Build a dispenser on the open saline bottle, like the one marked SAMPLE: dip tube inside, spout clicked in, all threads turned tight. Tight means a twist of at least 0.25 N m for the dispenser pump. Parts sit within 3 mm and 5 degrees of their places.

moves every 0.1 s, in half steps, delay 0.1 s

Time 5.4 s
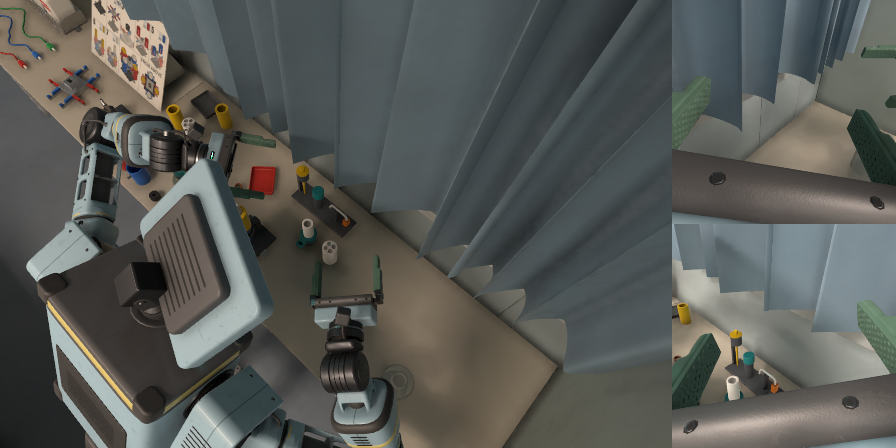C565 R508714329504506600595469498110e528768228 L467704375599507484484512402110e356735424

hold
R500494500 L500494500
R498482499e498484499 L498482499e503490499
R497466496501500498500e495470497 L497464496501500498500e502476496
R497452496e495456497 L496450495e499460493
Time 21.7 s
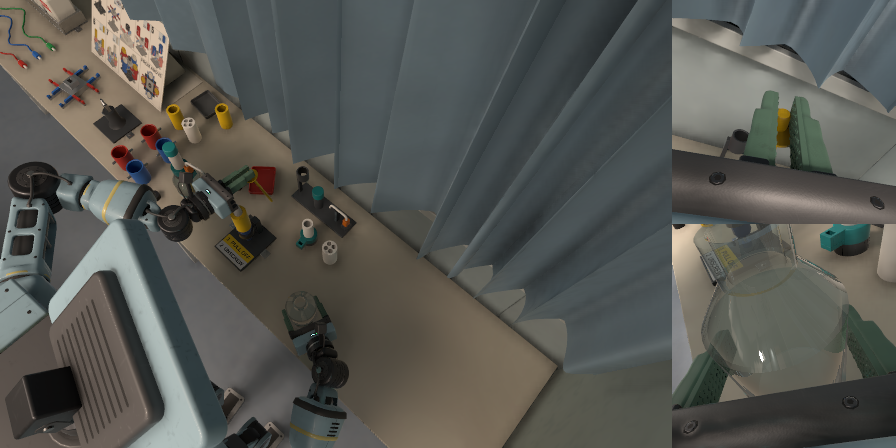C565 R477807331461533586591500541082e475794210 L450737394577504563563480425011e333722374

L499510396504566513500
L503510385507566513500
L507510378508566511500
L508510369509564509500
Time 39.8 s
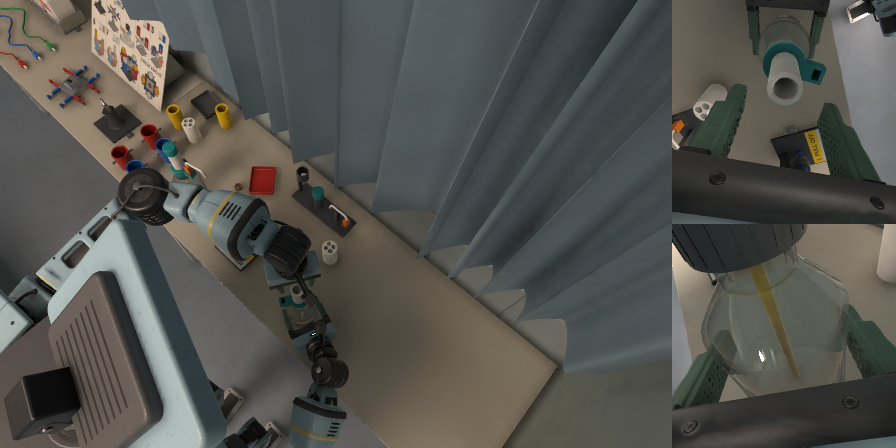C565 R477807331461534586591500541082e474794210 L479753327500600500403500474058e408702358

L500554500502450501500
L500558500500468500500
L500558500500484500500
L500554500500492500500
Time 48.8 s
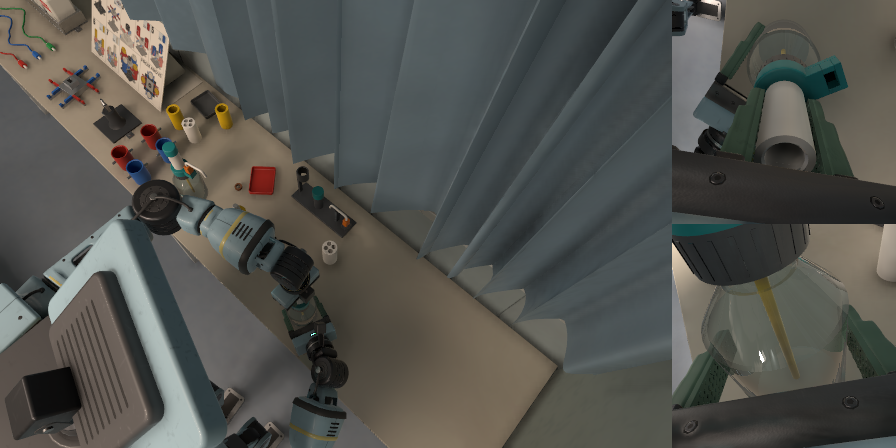C565 R477807331462534586591500541082e475794210 L479776326500600501574500567031e409714358

L499502502498614499500e497500501
L501502503498616499500
L501502503498616499500
L501502503498616499500e499502502
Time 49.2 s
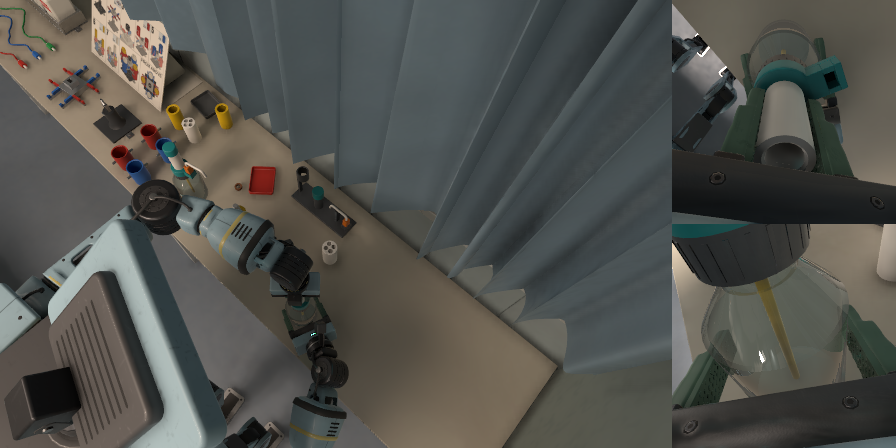C565 R477807331462534586591500541082e475794210 L479776326500600501599500487031e409714359

L501502503498614499500
L501502503498614499500
L501502503500614500500e500500500
L501502503500616500500
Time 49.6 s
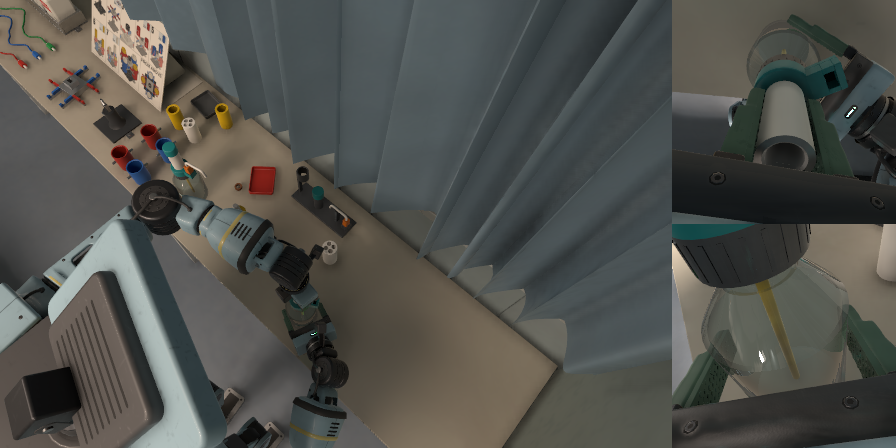C565 R477807331462534586591500541082e475794210 L479776326501600500555500417031e408715359

L501502503500612500500
L501502503500594500500e500498500
L502502501499570502526
L502502501499538502500
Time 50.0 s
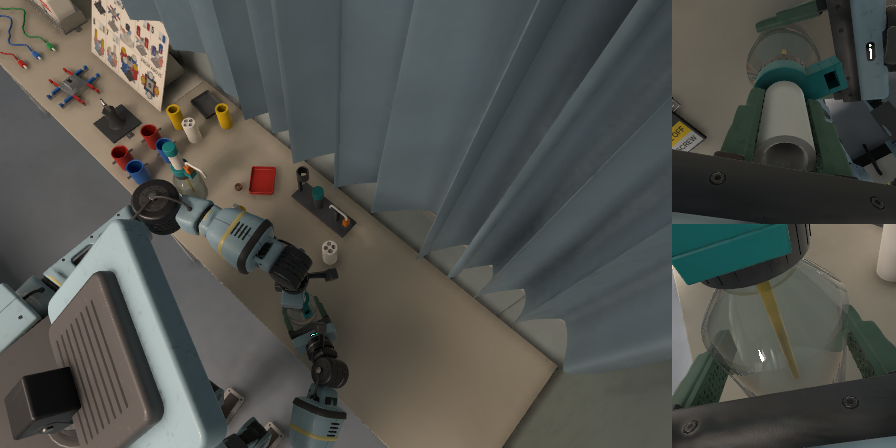C565 R477807331462534586591500541082e475794210 L479776326501600500483500401032e408715359

hold
L500500500500502500500
L500500500500496500500
L500500500500474500500
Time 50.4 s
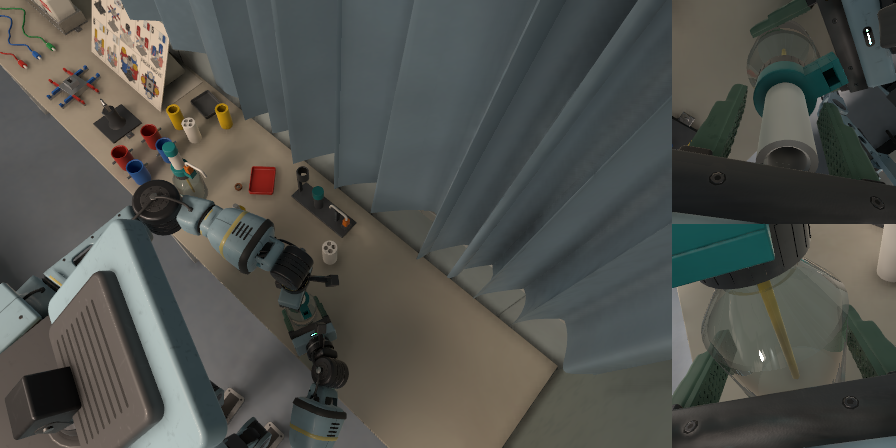C565 R477807331462534586591500541082e475794210 L479776326500600500473500404057e408715359

L500500500500446500500
L500500500500416500500e500496500
L502500501500396500500
L502500501500388500500
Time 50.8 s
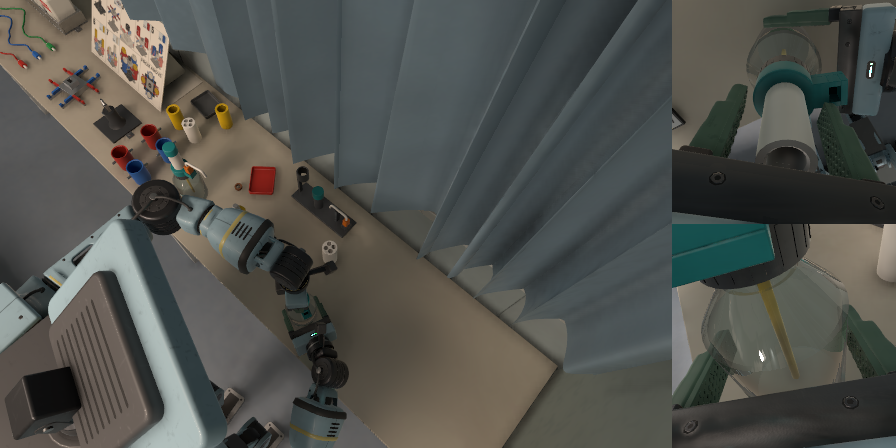C565 R477807331462534586591500541082e475794210 L479776326500600500520500402058e408715359

L499502502499384502500e500500500
L499500502499384502500
L500500500502384501500
L500500500502384501500e503498499
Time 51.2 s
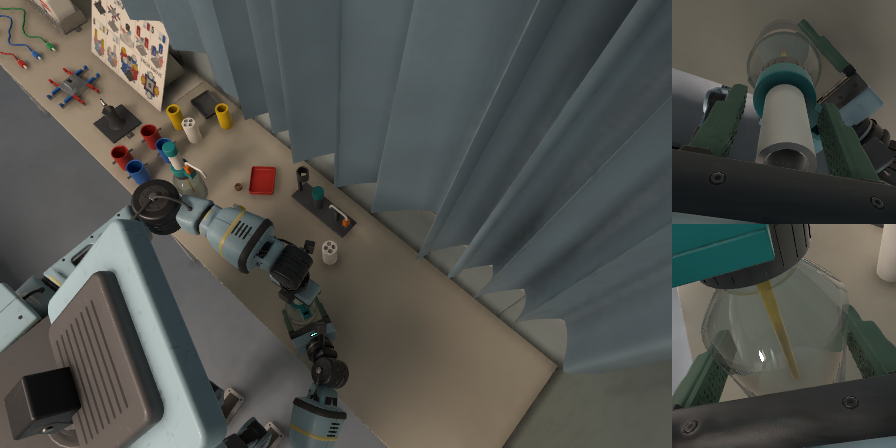C565 R477807331462534586591500541082e474794210 L479776327500600500587500451058e408715359

L500500500500386500500
L500500500500386500500
L500500500499384502500e501498498
L502500501499384502500
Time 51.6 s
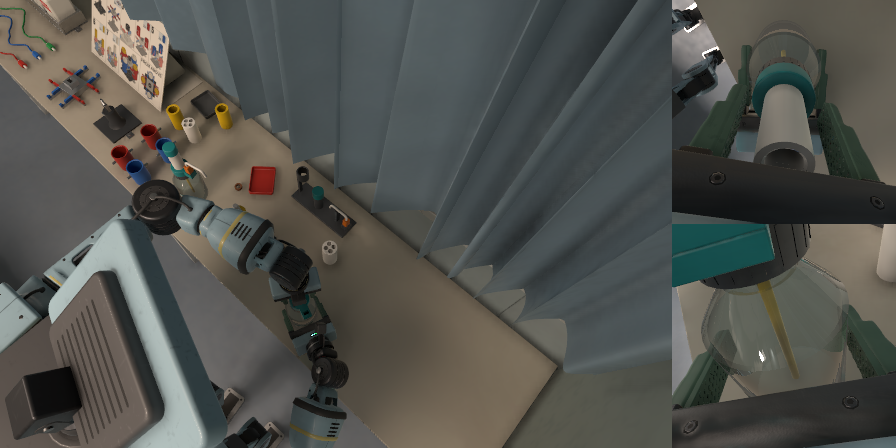C565 R477807331462534586591500541082e475794210 L479776326500600500594499535058e408715359

L502500501500386500500
L500502500500386500500e500498500
L500500500499384502500
L500500500499384502500
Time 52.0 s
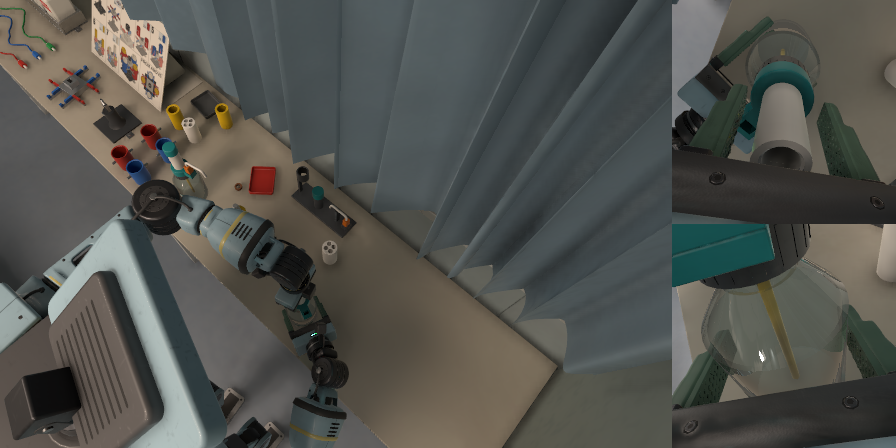C565 R477807331462534586591500541082e474794210 L479776326500600500535500594058e408715359

L498502499500384500500e500500500
L500500500502386501500
L500500500499386502500
L500502500499384502500e499498502
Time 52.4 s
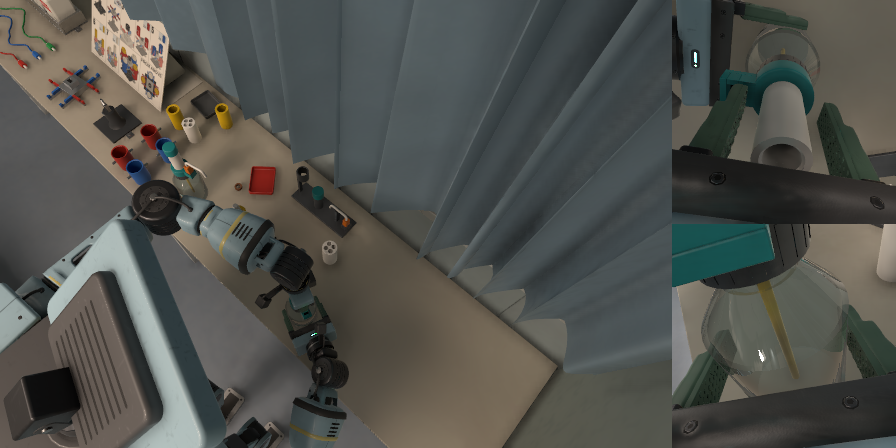C565 R477807331462534586591500541082e474794210 L479776326500600500451499587058e409714358

L499500502500384500500
L500500500500386500500
L500500500500388500500
L502500501500406500500e501496498
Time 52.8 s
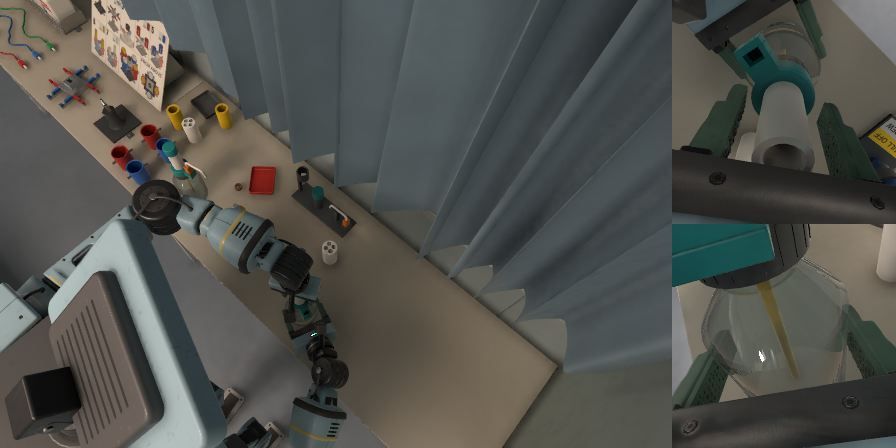C565 R477807331462534586591500541082e474794210 L479776326500600500405500530058e408715359

L500500500500430500460
L500500500500462500460
L500502500499486502460
L502500501500498500465
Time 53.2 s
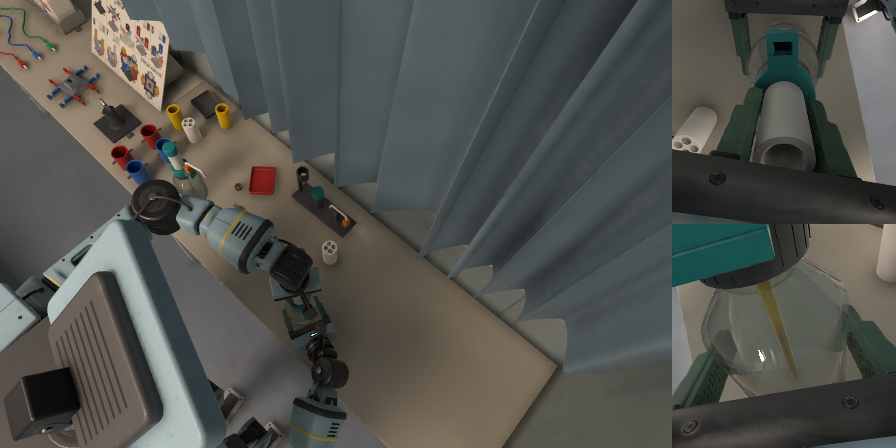C565 R477807331462534586591500541082e474794210 L479776326500600500403500477031e408714359

L500500500
hold
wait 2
L500500500500526500500
L500500500500556500500
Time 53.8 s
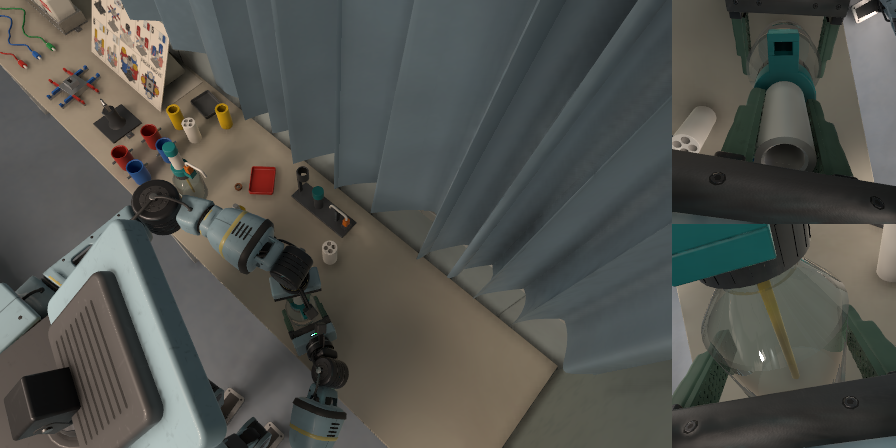C565 R477807331462534586591500541082e474794210 L479776326500600500403500477031e408715359

L500500500500586500500
L500500500500604500500e502496501
L500500500500612500500
L500500500500616500500
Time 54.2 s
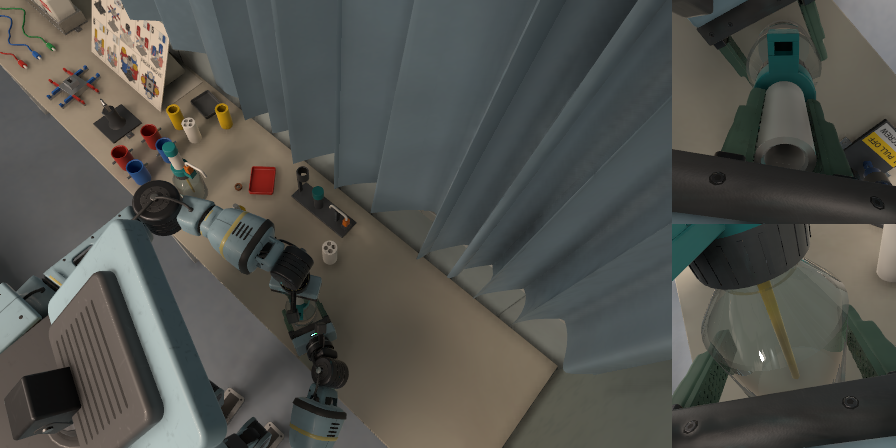C565 R477807331462534586591500541082e474794210 L479776326500600500403500524031e409715359

L499500502500616500500e498498499
L499500502500616500500
L499500502500614500500
L499500502500614500500e499498502
